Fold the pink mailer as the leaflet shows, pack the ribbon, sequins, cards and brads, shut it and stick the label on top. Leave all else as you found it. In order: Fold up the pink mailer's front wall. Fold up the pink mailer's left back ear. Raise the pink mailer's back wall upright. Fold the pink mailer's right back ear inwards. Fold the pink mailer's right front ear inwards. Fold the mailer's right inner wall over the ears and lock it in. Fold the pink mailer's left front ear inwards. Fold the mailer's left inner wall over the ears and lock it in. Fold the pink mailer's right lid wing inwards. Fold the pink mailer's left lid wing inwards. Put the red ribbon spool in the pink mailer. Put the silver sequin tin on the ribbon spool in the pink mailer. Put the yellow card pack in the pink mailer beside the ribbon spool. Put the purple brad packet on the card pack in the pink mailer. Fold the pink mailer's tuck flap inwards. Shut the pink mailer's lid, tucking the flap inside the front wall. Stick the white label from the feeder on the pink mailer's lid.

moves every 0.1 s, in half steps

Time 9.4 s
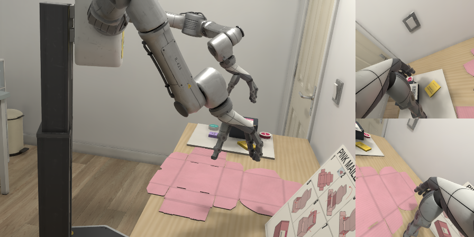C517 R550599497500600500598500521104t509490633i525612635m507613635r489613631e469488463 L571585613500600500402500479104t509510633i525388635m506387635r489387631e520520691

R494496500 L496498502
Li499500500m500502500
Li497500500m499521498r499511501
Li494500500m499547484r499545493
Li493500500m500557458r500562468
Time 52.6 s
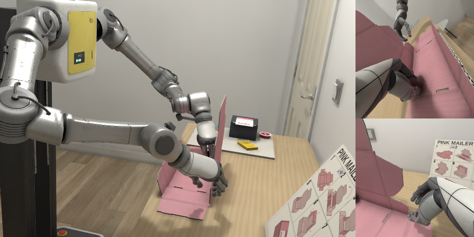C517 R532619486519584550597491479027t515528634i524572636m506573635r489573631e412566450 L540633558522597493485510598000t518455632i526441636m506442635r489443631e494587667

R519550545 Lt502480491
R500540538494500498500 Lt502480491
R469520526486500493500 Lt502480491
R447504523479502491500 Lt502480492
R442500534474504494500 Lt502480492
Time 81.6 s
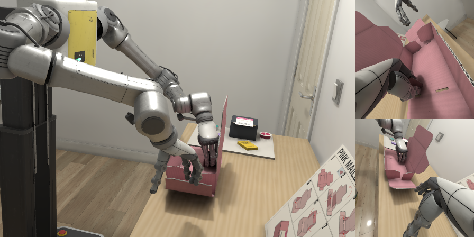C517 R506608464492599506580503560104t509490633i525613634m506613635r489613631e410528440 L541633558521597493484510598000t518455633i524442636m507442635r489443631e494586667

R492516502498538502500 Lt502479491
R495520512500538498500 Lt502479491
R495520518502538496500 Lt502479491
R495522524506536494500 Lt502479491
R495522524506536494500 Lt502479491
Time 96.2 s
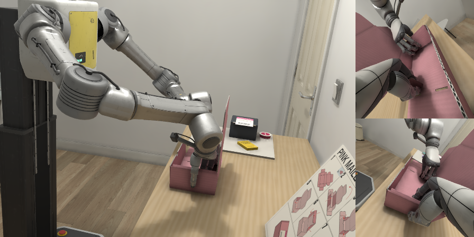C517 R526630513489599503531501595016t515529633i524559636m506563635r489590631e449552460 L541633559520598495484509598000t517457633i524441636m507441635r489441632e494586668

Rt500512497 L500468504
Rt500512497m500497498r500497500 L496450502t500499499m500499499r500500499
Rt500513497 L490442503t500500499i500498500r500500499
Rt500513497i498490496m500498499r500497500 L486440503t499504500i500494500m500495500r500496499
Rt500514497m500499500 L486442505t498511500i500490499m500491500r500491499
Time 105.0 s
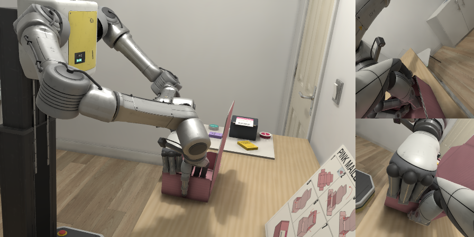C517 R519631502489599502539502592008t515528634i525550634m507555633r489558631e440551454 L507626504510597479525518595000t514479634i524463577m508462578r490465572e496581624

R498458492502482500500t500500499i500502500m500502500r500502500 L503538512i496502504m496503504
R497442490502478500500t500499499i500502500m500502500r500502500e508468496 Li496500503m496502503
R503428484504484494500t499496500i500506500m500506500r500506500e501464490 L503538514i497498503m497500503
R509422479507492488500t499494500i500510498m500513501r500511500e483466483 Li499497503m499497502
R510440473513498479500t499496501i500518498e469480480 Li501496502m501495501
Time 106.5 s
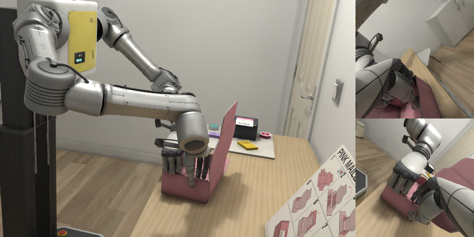C517 R523619494508599512525486596025t515530634i525572636m507571635r489571631e434549450 L507626505511597479525518595000t514480634i519464577m504465578r489465572e496581625

R500510500i500498500 Li500496503m499495503
Li503495503m501493502
Li504495503m503493502
Li503497504m503496504
Li503501505m503501505
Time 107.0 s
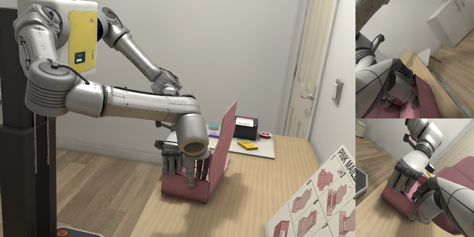C517 R523620494508599512524486596023t515531634i525570636m507571635r489571631e434549451 L507626505510597479525518595005t514479634i522458577m506457577r489465572e496581625

L502538506i502503503m503504503
Li500505500m502505500
Li496505500m499506499
Li496504500m496506499
Li496502503m496504502
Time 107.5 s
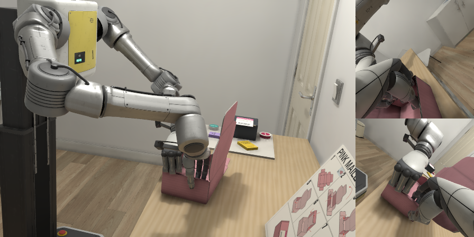C517 R523620494508599512525486596024t515531634i525572636m507571635r489571631e434549451 L507626504510597479525518595000t514480634i521465576m507464576r489465572e496581624

R500500502498502500500i499498499 Li497499504m496501503
R501500510490508503500 Li498496506m497497504
R501502518482514505500 Li500494505m499494504
R501508520480514505500 L501534510i503494504m501493503
R501518516484512503500 L500530508i504495504m503493503
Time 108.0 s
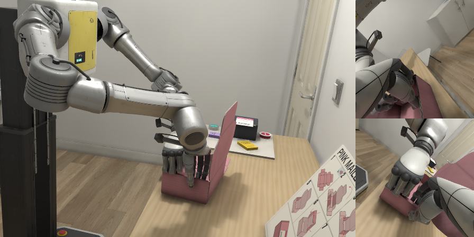C517 R523621496506600503531495595023t515531634i524570635m507571635r489571631e434546450 L507626505510597479524518595002t514479634i519461578m503461578r489465572e496581625

R500530508i501501500 L500522506i503497504m503496503
R500534504498502500500e508512508 L500514504i503501504m503500504
R500524500 L500502502i502505501m503505501
L500488502i500507498m502507498
L500468504i497506497m500507497
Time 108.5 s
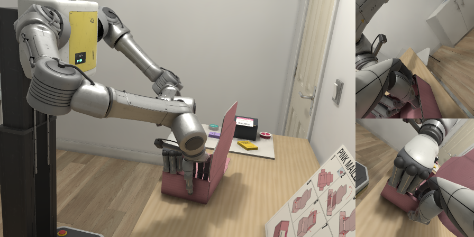C517 R523628497505600498535500594024t515531634i525571635m507571635r489571631e435548451 L507625505510598481524516596000t514479634i524463579m508462579r489465572e496580625

L498446504i496502497m498504497
L496432504i498498499m498499500
L496434502m498497501
L498460502m499497501
hold
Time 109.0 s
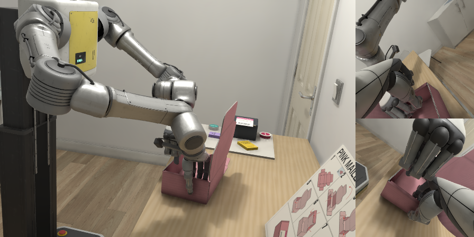C517 R523627497505600498535500594024t515531634i525571635m507571635r489571631e435547451 L507612506511598481524516596000t514479634i521463577m506463578r489465572e500575625

Li500499500
hold
hold
hold
R496498504 L498498504
hold
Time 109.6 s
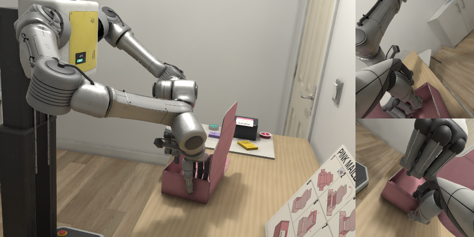C517 R523627497505600498535500594024t515531634i525571635m507571635r489571631e435547451 L507612506510598481524516596001t514479634i521462577m505462578r489465572e500575625

R496498502
hold
hold
R498494504t500499500m500501500r500501500 L499498510500498500500t499504500i500501503m500500504r500500504
R498480502t499496500i500504500m500504500r500504500 L509492546496488504500t497515500i502489538m500475547r499479545
R498460500t499495500i500505500m500505500r500505500 L521486585491476511500t497521499i504452557m501452556r499448558
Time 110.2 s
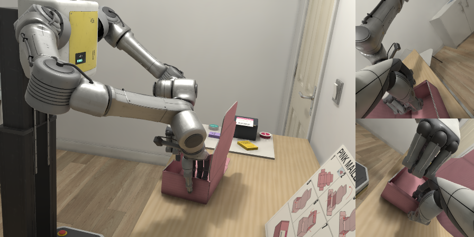C517 R522626497505600498535500594027t515529634i525572635m507572635r489573631e435547450 L508611509510598481521517596006t513484635i521463591m505460595r489464589e501576629

R498434504m500504500 L528484606489470513500t498513499
R499420512 L529484610489468513500t500501500
R494434536500500496500 L524484607491468513500t501495500
R492462561500502492500 L522486599491468515500t501495499r500499500
R491492579499502490500e508502504 L511494583493468514500t501495499
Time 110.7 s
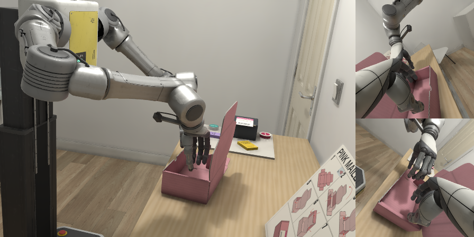C517 R522610506509600497536499593034t514526634i525576635m507576635r489576631e433540448 L515607538505596473488528595061t512491634i525414635m506414635r488413632e495587656

R491512583499502490500 L502504570493468516500t501495500
R492542563500500492500 L494508560495468516500t500497500
R494570532500500494500 L491510557495466516500t501487500i500506500m500503500
R497588510 L489510553495466516500t500498500i500499500m500500501
R498586502 L487512551495468516500t500499500i500498500
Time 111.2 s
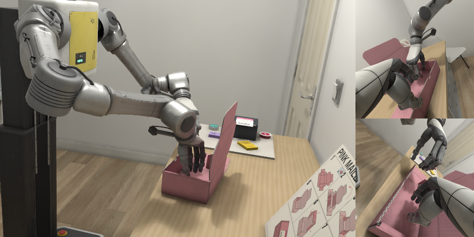C517 R521626516514599497536498593034t514526634i525576635m507576635r489576631e435549451 L514609552499595468456528585051t513483634i525416635m506415636r488413631e481599668

R498564502 L489512551495468516500m500498500
R498540502 L489512553495468516500t500501500
R498528502 L487510555495466516500
R496526502 L487510553495466516500
R496522502 L489512551495468516500
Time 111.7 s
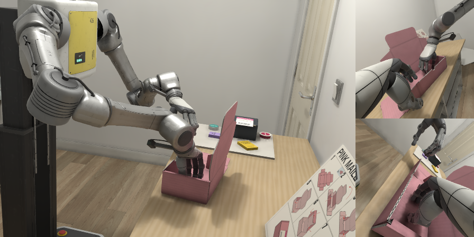C517 R521633516515599496536498593035t514524634i525575635m507576635r489576631e435555453 L510612566495592462429524567054t513484634i525414635m506414635r488413631e465608675

L491514551495468516500
Ri500502501 L493514551495468518500
R496522498 L493512547497470516500
Rt500502500 L494506528499480510500
Ri500503502 L497502510
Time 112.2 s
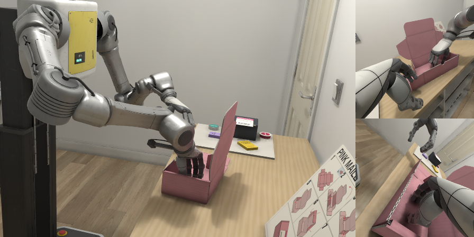C517 R521633516514599496536498593035t514524634i525575635m507576635r489576631e436555453 L509614576494590457414516548054t513484634i525414635m506414635r488413631e450614677

hold
Rt500503500i500504502
R496524498
Rt501504500i500505501
Ri500506501 L502498498
L504498498
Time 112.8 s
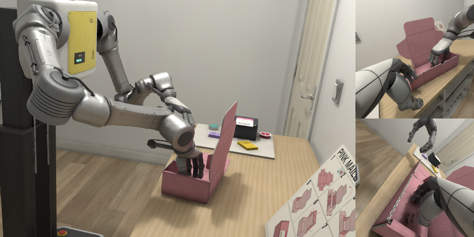C517 R521633516515599497536497593035t514524634i525574635m507576635r489576631e436555453 L509614576494590458413516547054t513484634i525414635m506414635r488413631e450614677

Rt501504500i500506501 L504500498
hold
Ri500506501
hold
Rt501504500i500506501 L502518500498500494500
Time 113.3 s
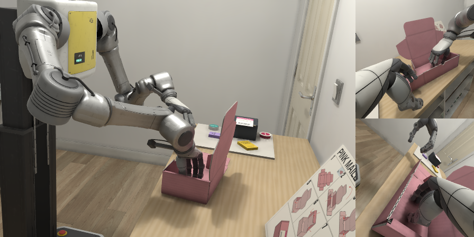C517 R521633516514599497536498593034t514525634i525575635m507576635r489576631e436555453 L509614576494590458413516547054t513484634i525414635m506414635r488413631e451614677

L504560502493500482500
Ri499506502 L504582504490500475500
Ri499506502 L506568504493500478500
L520542501497500486500
Ri500507501 L544518495504498492500
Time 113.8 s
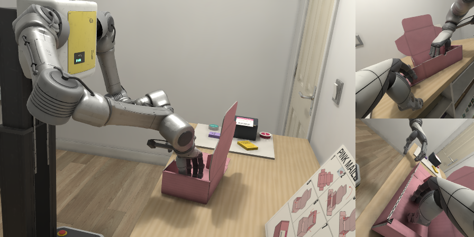C517 R521633516515599497535498593034t514525635i524575635m507576635r489576631e436555453 L513629576508588454417532546054t513484634i525414635m506414635r488413631e437616679

Rt501504499 L557502485512494499500
Ri500508501 L558492468521490509500e579492445
L546488459523490515500
L528488458521490513500
L514490463519490509500
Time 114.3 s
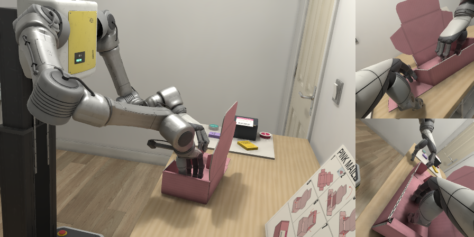C517 R521633516514599497536498593034t514525634i525576635m507576635r489576631e436555453 L524628569504595468412519544054t513484634i524415635m506414635r488413631e454615666

Ri500508502 L510492465518490507500
L508492461519490511500e548486435
L503492450523488515500i501498500e564474430
L493490442525488513500e570464428
L481492443522488505500e558466436
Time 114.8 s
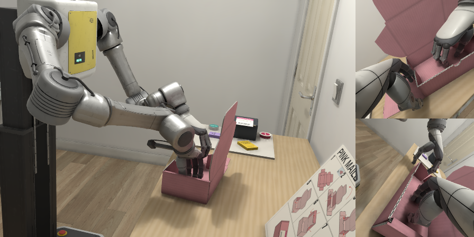C517 R521633516514599498536497593034t514525634i525576635m507576635r489576631e436555453 L524626556497599488407501536054t513484634i525414635m506414635r488413631e467610648

Ri501509502 L477496457516492499500e537476456
L487498479508496498500e519488477
hold
hold
Rt501504500
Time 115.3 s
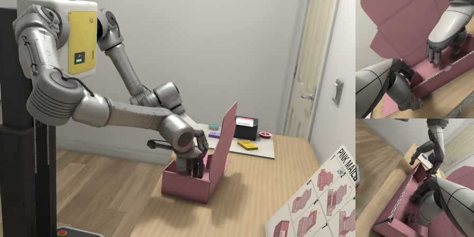C517 R521633516515599498536497593034t514525634i525575635m507576635r489576631e436555453 L521626552498600493406500533055t513484634i525413635m506414635r488413631e472607643

hold
Li500501501
hold
Ri500509501
Rt500503500 Li500501500
hold
Li500501499
Lt500497500m500503500r500503500
L496500498502500500500t501493500m500506500r500507500e510492501
Rt500502500 L494500494t502491500m500509500r500510500e518488501
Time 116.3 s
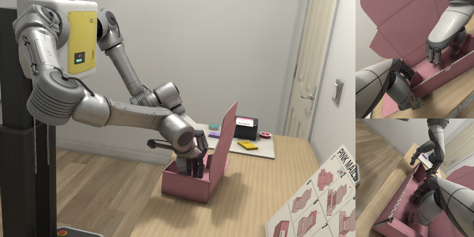C517 R521633516514599497536498593034t515526634i525576635m507576635r489576631e436555453 L521626552498600494406500533050t513481634i525413635m506417635r488417632e473606643

L494500492502500500500t502490500m500510500r500510500e520486499
L494500492502500500500t502490500m500511500r500510500e516490497
L494500492502500500500t502491500m500511500r500510500
L494500492502502500500t501492500m500505500r500506500
L494500492502502500500t500498500m500505500r500505500
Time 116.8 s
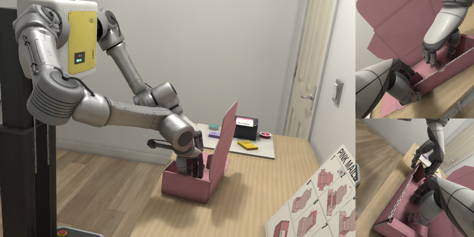C517 R521633516514599497536498593034t514526634i525576635m507576635r489576631e436555453 L519626550499600496406500533027t516467634i525414635m506432635r489432632e476604642

Rt500501500 L494500492504500500500t500502500m500501500r500499500
Ri501509502 L494500492t500496498i500504500m500502499r500495500
L494500492502500498500t501490497i499507499m500503498
L494500492502500498500t501486496i499508499m500504498
L494498492t500491498
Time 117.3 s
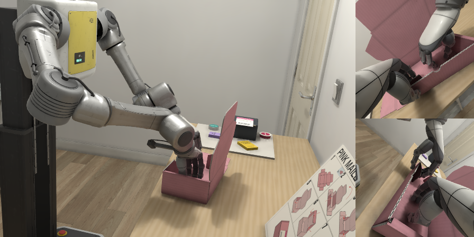C517 R521633516514599497536497593034t514525634i525576635m507576635r489576631e436555453 L517626548500600499406500533018t517462632i524421634m506434635r489429632e475604639

L493498490502500500500t500492498m500503499
L496498492t500491497i500502500m500504499
Ri501510502 Lt500490496i500503499
Lt500489495i500504499m500504498
L502500500500500500500t499490496
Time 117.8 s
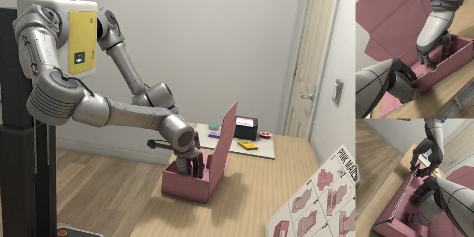C517 R521633516515599497536497593034t514525634i525575636m507576635r489576631e436555453 L516626547500600500406500533009t518457631i524426633m506437634r489428632e475604638

Ri501511502 Lt500488496i500504500m500506498r500503500
Lt500494498i500502500m500504499r500502500
Lt500499500i500499500m500501500r500499500
Ri501511501 Lt500501500i500497500m500499500
Rt500501500 Lt500501500i500496500r500497500
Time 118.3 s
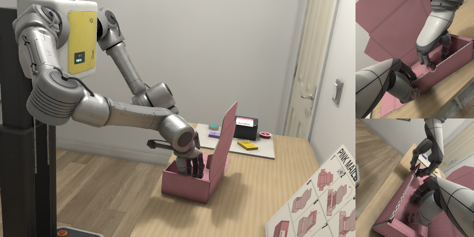C517 R521633516515599498536497593034t514525634i525575636m507576635r489576631e435555453 L516626547500600500406500533010t517458632i524427633m506436634r488429632e475604637

Ri500512501 Lm500498499r500498500
L502500502t500501499i500498500r500498500
Lt499504500i500495501m500496500r500495500
Lt497516501i500490501m500487500r500492500
Lt497517502i501489501m500483501r500493500
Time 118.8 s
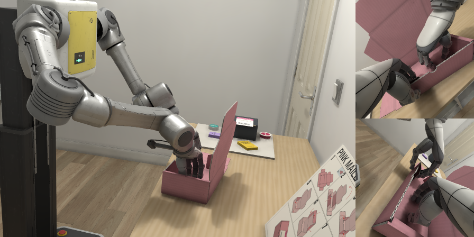C517 R521633516514599497536497593034t515526634i525576635m507576635r489576631e436555453 L516626547500600500406500533025t516465632i524419634m506428634r488422632e475604637

Lt498513502i501493501m500484501
Lt499506501i501496501m500495501
Lt499503501m500502501
Rt500499500i501511502 L502498502500500496500m500504500
L502494500497500490500t500501500
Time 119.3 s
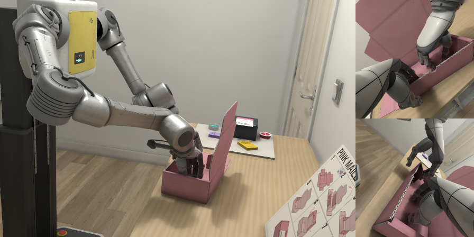C517 R521633516514599497536497593034t514526634i525576635m507576635r489576631e436555453 L516626547501600500406501533049t514479634i525411635m506418636r488418632e475604638

L502490500493500482500
L500484500490500475500
L498478502488500469500
L496474502488500469500i499501500
L498474502490500473500e501500518
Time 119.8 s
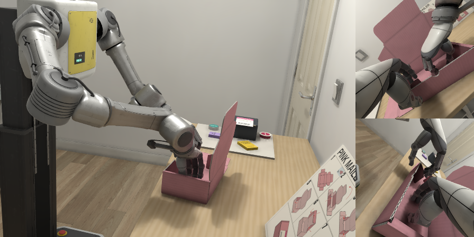C517 R521633516515599498536497593034t514525634i525576635m507576635r489576631e436555453 L517621546523597492409525532048t514479634i525411636m506418635r488418632e473606642

Rt500500501 L498472500493500480500i500501500
L502466506500504494500i500502500
L511452521509514511500i500503500
L514450527511516517500i500503500
L509470519507510512500i500503500
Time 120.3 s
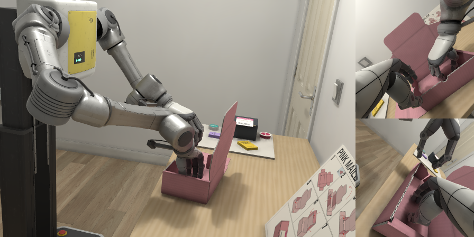C517 R521633516514599497536497593034t515526634i525576636m507576635r489576631e436555453 L518611549526596491412528538047t514479634i525414636m506418635r488418632e478602645

Rt500499500 L502490508i500503500
Li500503500
Rt500499500i501512501
Lt500501500m500501500
Lt499507501i499493501m499511495r500505498
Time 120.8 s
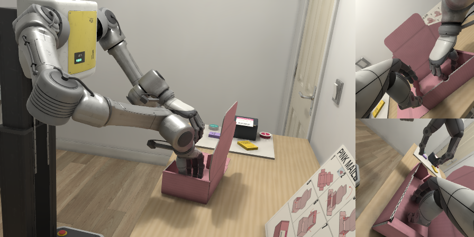C517 R521633516514599497536497593034t515526634i525576635m507576635r489576631e436555453 L518609550523597492412524540045t514480634i525418636m506419635r488418632e479602645

Lt497517502i496482502m499523480r499524486
Lt496525500i494476500m500530460r500537465
Rt500498501 Lt497522498i494480497m501520456r501529449
Ri500512502 Lt498513497i496489497m501509474r502512459
Lm501503490r501501482
